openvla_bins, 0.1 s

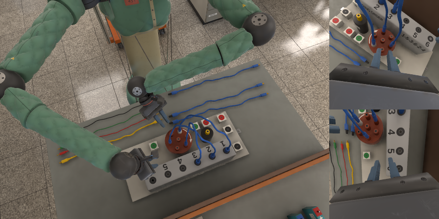R -49 217 898, 41 17 90, 55 74 -39, 24. L 0 59 984, 52 72 46, -70 66 -26, 18. Base. Camera 1952, -6 -43 -90

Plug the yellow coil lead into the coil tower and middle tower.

108 128 129 121 119 134 57 125 127 130 134 127 138 43 128 128 128
